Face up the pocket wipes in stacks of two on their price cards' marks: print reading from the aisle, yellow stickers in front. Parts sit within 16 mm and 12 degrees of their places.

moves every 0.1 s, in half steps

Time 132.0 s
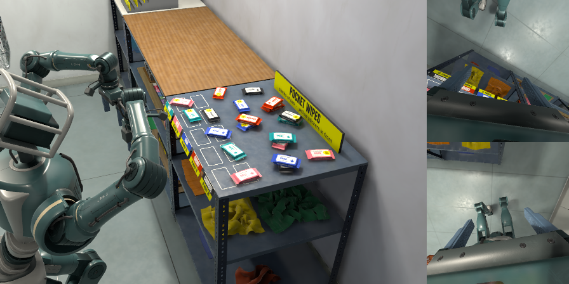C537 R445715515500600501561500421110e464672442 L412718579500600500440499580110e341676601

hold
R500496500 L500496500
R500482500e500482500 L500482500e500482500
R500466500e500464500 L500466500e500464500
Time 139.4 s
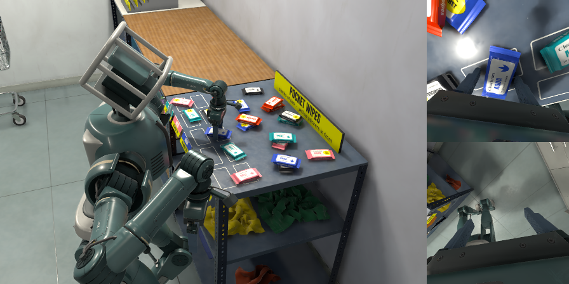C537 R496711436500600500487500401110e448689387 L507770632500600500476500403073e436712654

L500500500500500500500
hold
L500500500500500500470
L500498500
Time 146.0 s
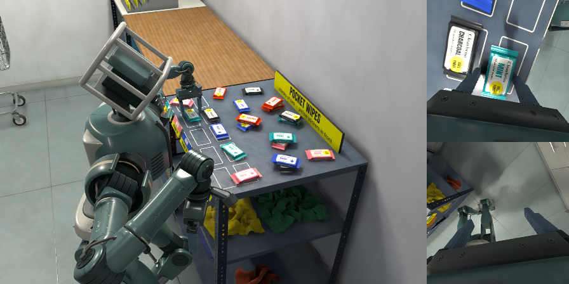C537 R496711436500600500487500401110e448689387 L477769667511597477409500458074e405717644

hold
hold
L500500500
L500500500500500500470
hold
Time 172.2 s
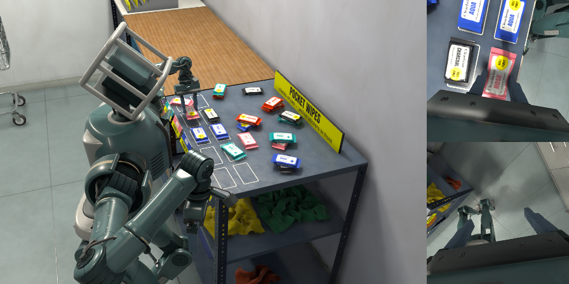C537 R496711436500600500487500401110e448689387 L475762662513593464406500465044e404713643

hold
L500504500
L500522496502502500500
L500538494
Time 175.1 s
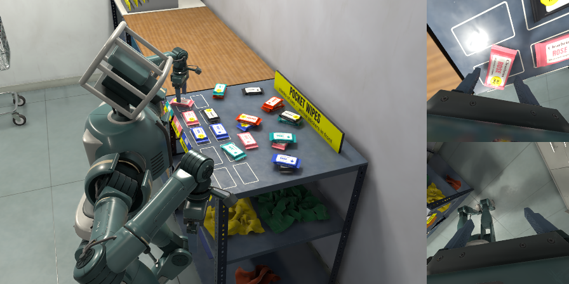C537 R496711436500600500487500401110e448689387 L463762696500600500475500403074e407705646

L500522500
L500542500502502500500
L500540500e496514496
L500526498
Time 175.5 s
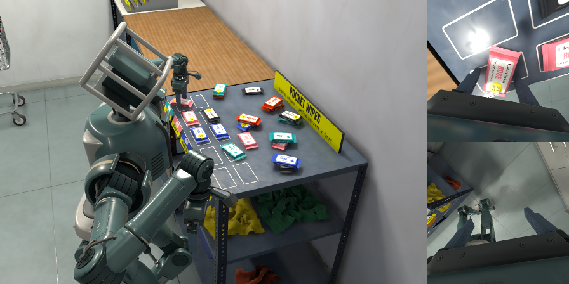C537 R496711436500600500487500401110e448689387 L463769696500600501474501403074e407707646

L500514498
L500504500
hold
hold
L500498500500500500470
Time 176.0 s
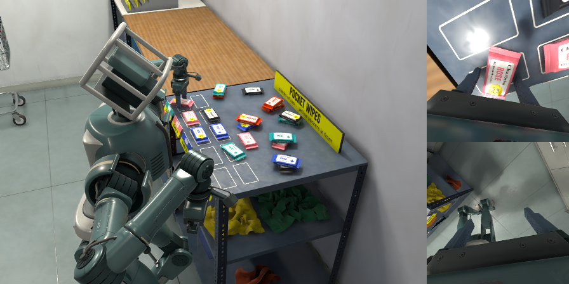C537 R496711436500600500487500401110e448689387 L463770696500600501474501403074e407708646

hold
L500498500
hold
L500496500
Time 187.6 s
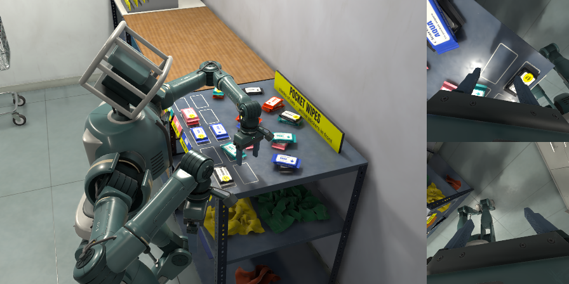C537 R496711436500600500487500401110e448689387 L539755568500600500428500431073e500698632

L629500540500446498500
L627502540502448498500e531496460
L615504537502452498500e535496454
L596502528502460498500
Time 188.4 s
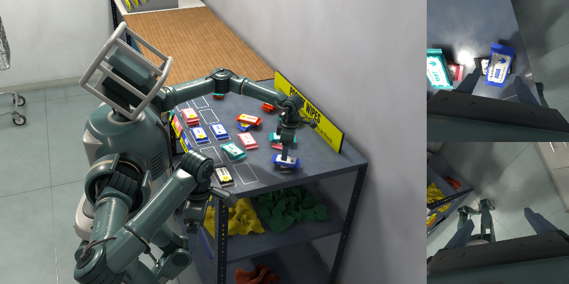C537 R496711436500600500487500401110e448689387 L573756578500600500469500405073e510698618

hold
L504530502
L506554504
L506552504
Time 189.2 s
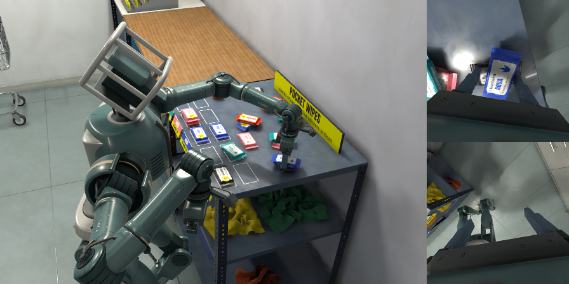C537 R496711436500600500487500401110e448689387 L574766579500600500470500405073e511703618

hold
L500498500500500500470
L500496500
hold
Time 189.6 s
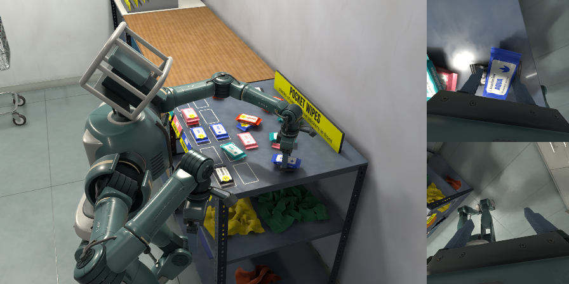C537 R496711436500600500487500401110e448689387 L574766579500600500469500405059e511703618

L500498500
L500498500
L498494502
L485480513500506500500
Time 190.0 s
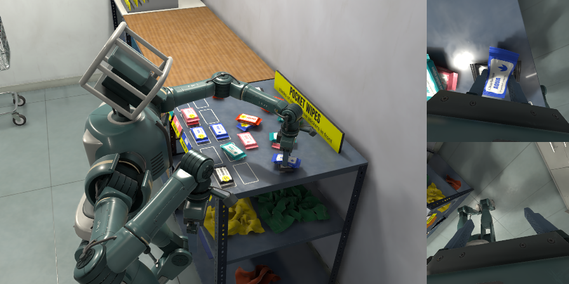C537 R496711436500600500487500401110e448689387 L574765579500600500469500405044e510703618

L468464526500512500500
L441458550500522500500
L418460571500532500500
L405476584500538502500
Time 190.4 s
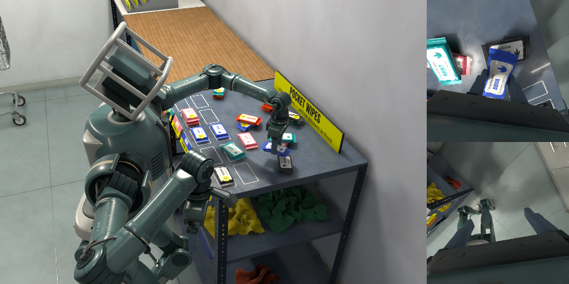C537 R496711436500600500487500401110e448689387 L562757589501600500454501411044e500699632

L401492587500540502500
L401500586500540502500
L401500587500540502500
L401500585500540500500
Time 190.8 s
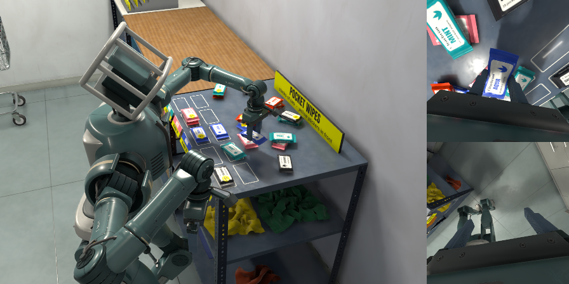C537 R496711436500600500487500401110e448689387 L544756606501600500433501426044e477700648

L399502587500540500500
L399502587500540502500
L403502584500538502500
L415502576500534502500
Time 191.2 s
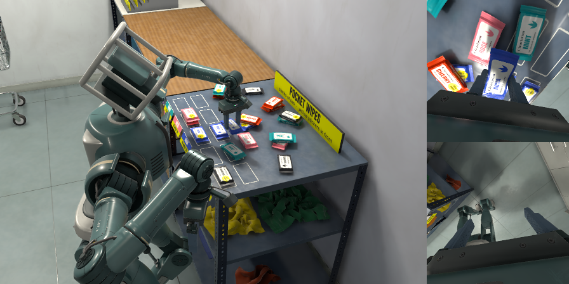C537 R496711436500600500487500401110e448689387 L519756627501600500412501452044e450702655

L428504565500530502500e408510498
L454504539500518500500e444510496
L481506515500508500500e478510495
L496504504e498502500
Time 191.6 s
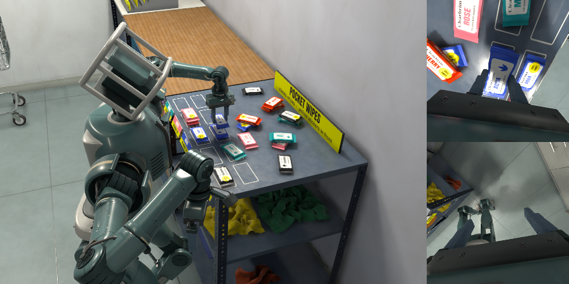C537 R496711436500600500487500401110e448689387 L509756636501600500406501465044e436705655

hold
hold
hold
hold
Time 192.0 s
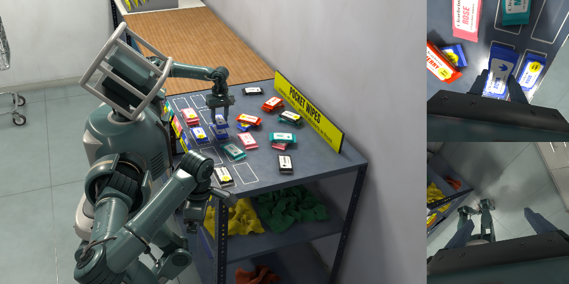C537 R496711436500600500487500401110e448689387 L509757636500600500406500466044e436704655

L502524498
L504546496
L502544498500500502500
L500528500
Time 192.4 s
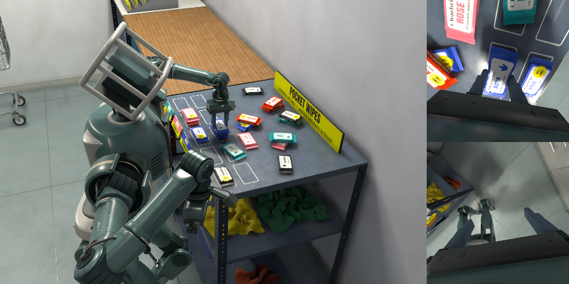C537 R496711436500600500487500401110e448689387 L509763636500600500406500466044e437704655

L500512500
hold
hold
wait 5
L500500500500500500530
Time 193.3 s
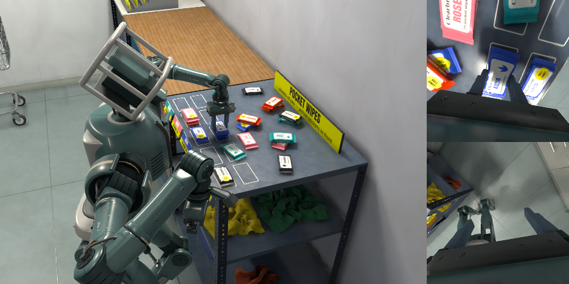C537 R496711436500600500487500401110e448689387 L509765636500600500406500466044e437704655

hold
L500498500
L500494500
L500480500
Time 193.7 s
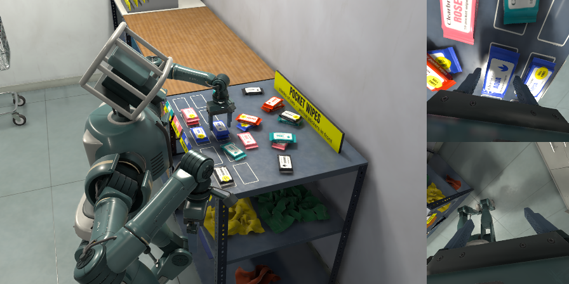C537 R496711436500600500487500401110e448689387 L509764636499600500406499466074e437704655

L504468498500500498500
L525468484
L552476471
L583488455
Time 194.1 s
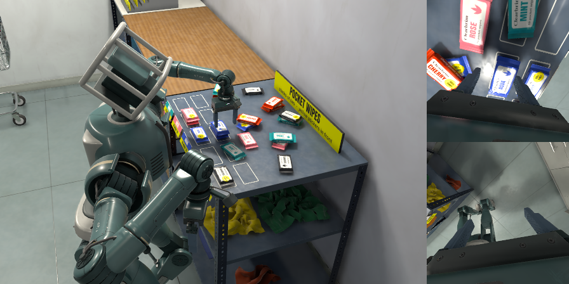C537 R496711436500600500487500401110e448689387 L517758631500600500406500465074e443703655

L605498443500502500500
L603508443500504500500
Re500500500 L587514450e599490476
L554516470
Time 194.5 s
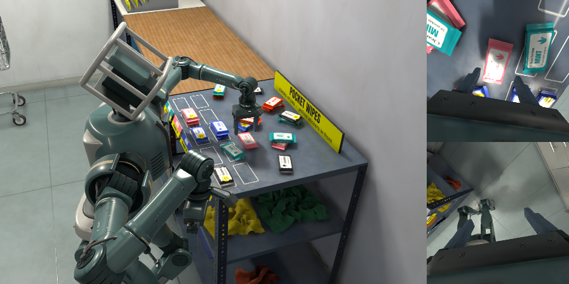C537 R496711436500600500487500401110e448689387 L538760620500600500406500467074e468702652

L521512491
L504510500
hold
L500500500
hold
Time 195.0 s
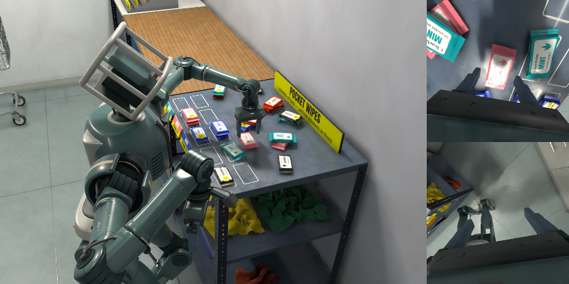C537 R496711436500600500487500401110e448689387 L539762619500600500406500467074e471701651

hold
hold
L498526502500502500500
L496548502
L496546502
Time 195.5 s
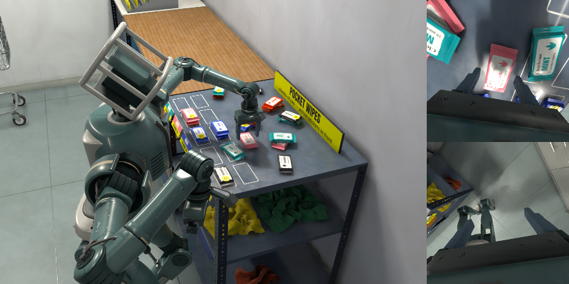C537 R496711436500600500487500401110e448689387 L538767619500600500405500468074e471702651

L498528500502500500500
L500512500
L500504500
hold
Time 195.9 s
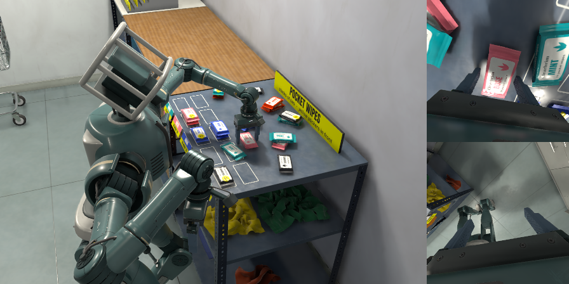C537 R496711436500600500487500401110e448689387 L538771620500600500405500468074e471703651

hold
L500498500500500500470
hold
L500498500
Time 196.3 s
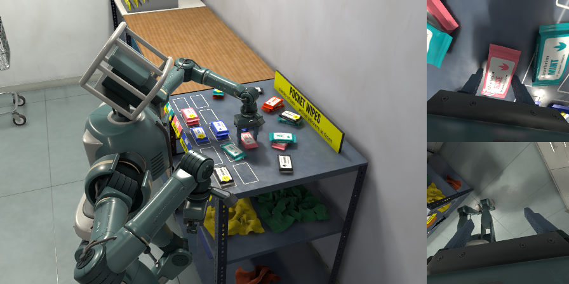C537 R496711436500600500487500401110e448689387 L538771620500600500405500468058e471703651

L500498500
L500496500
L500494500
L496480504500500500497
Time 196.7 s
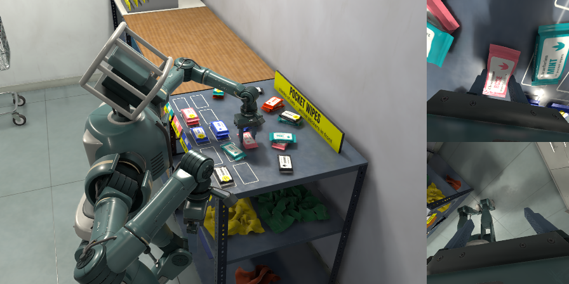C537 R496711436500600500487500401110e448689387 L538769620500600501405500468044e471703651

L489462513
L468442538
L444430566498500502500
L427450587
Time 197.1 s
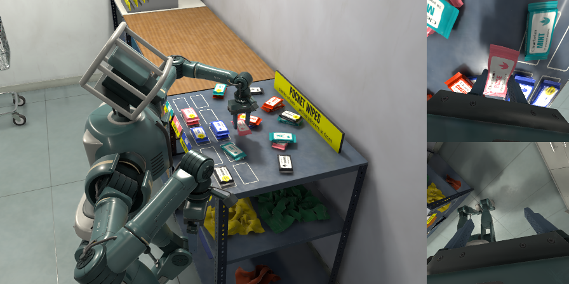C537 R496711436500600500487500401110e448689387 L530757630500600500405500468042e461702654

L420478595500498500500
L418494599500498500503
L418498599
L418500599500498500500e411514492
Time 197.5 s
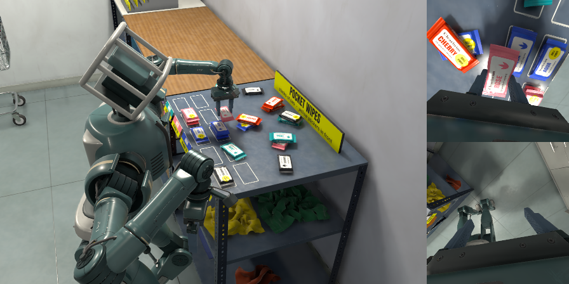C537 R496711436500600500487500401110e448689387 L512755652500600500406500467045e439703655

L420504597500498500497e421518489
L427520587
L440534572502498502500
L465532544
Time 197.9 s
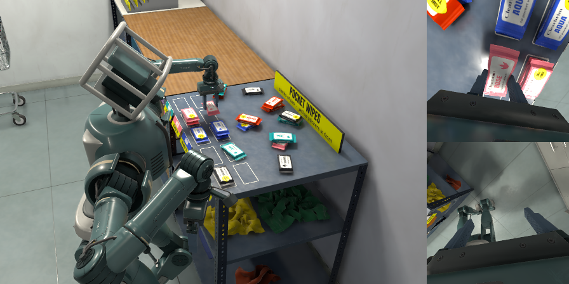C537 R496711436500600500487500401110e448689387 L497760669500600500406500465042e425706653

L485520519
L496510504
hold
hold
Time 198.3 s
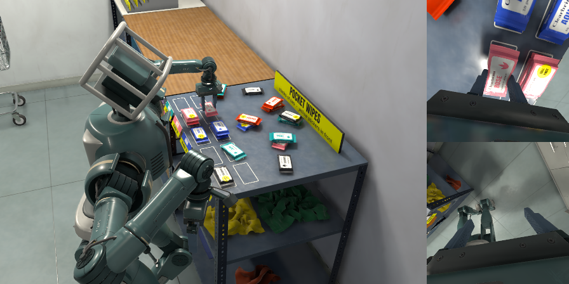C537 R496711436500600500487500401110e448689387 L496762670500600500406500465042e423706653

hold
hold
hold
hold
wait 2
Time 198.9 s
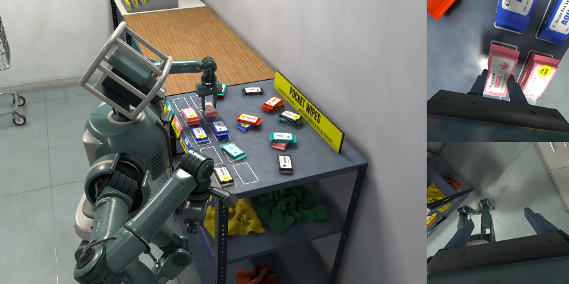C537 R496711436500600500487500401110e448689387 L496762670500600500406500465042e424706653

L498522502
L496542504500500498500
L496540504
L498526502
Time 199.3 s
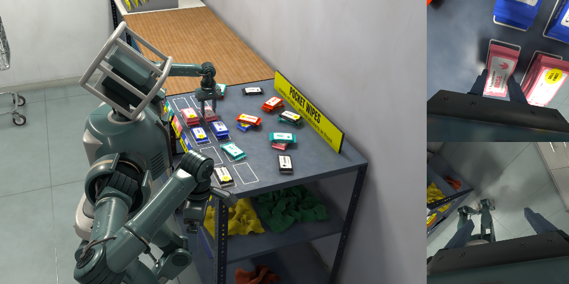C537 R496711436500600500487500401110e448689387 L496769671500600500406500465042e423706653

L500514500
hold
hold
hold
L502498500500500500531
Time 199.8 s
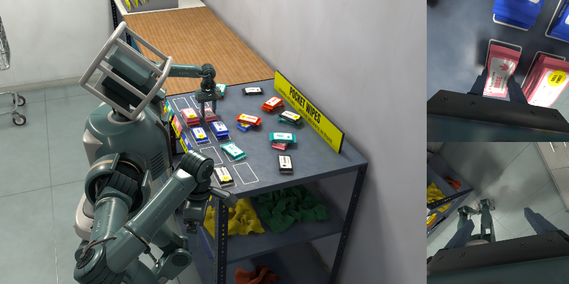C537 R496711436500600500487500401110e448689387 L496770671500600500406500466042e423705653

hold
L500498500
L500494500
L500478500e500504500
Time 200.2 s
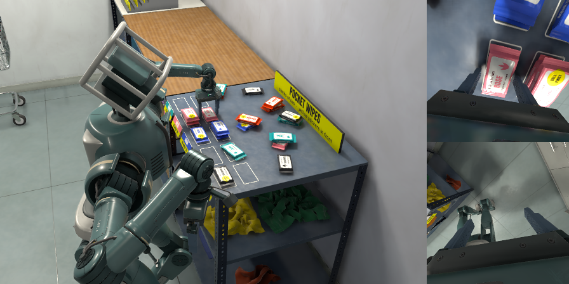C537 R496711436500600500487500401110e448689387 L496769671500600500406500466073e424705653

L504460498500498502500e500504500
L525442484500490502500e518502505
L550432467500480500500
L581450447498466500500
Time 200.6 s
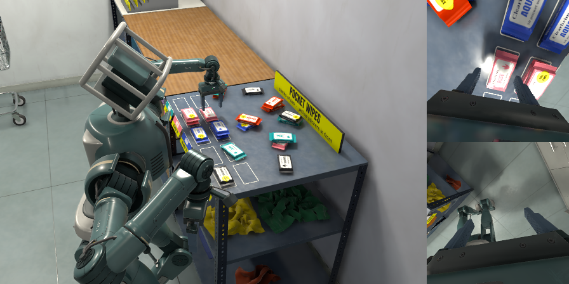C537 R496711436500600500487500401110e448689387 L499760669500600500408500461073e428706654

L604478431498456500500
L613494425500454502500
L615498422500452500500
L613500423500452500500
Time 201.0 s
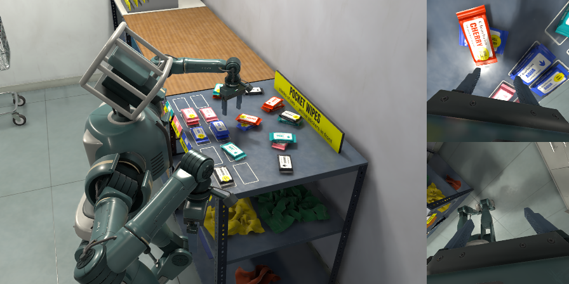C537 R496711436500600500487500401110e448689387 L522755654499600500425499434073e450703655

L615502422500452500500
L615500424500452500500e618484466
L613500425500452500500e613482457
L613498425502452498500
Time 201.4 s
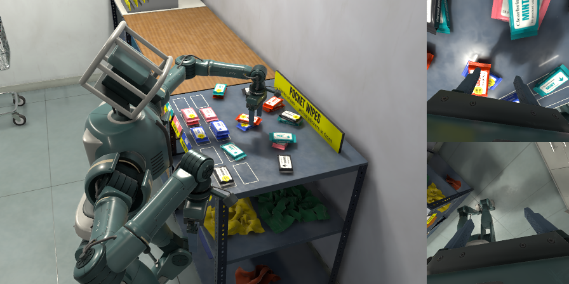C537 R496711436500600500487500401110e448689387 L550755635499600499457499410073e477699648

L613500425502452498500
L602502433500456498500
L585504444500464498500
L552504467500478500500
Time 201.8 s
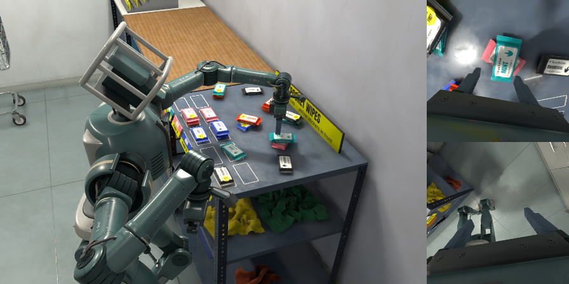C537 R496711436500600500487500401110e448689387 L572756620500600500489500401073e498699633

L521506487
L504504498500498498500
hold
hold
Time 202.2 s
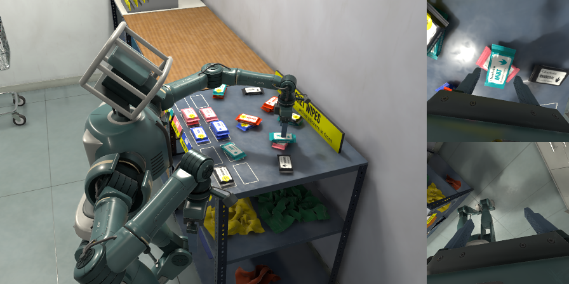C537 R496711436500600500487500401110e448689387 L575757618500600500493500400073e501700631

hold
L500526502
L498548500502500500500
L498546500
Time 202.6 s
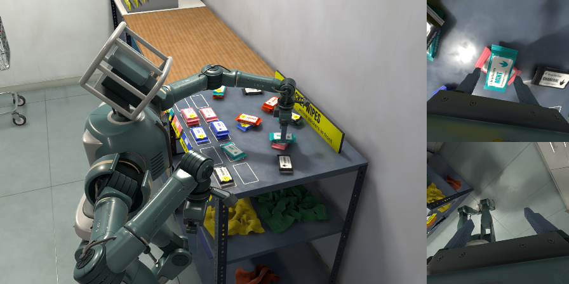C537 R496711436500600500487500401110e448689387 L574762618500600500493500400073e501702631

L500528500
L500514500
hold
hold
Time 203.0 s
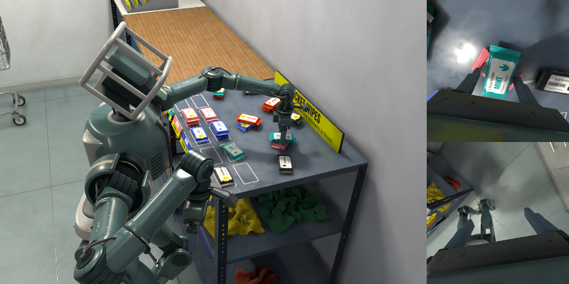C537 R496711436500600500487500401110e448689387 L574766618500600500493500400073e501703631

hold
L500498500500500500470
L500496500
hold
L500498500
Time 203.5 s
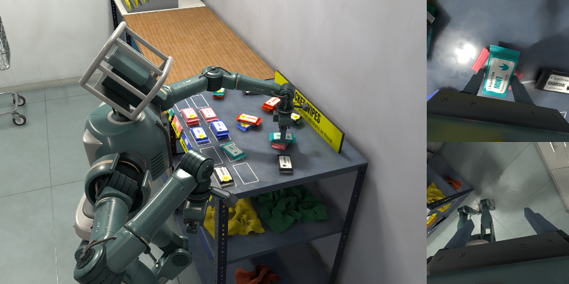C537 R496711436500600500487500401110e448689387 L574765618500600500493500400053e501703631

L500498500
L500494502
L496480504500502500500
L487464513498506500500
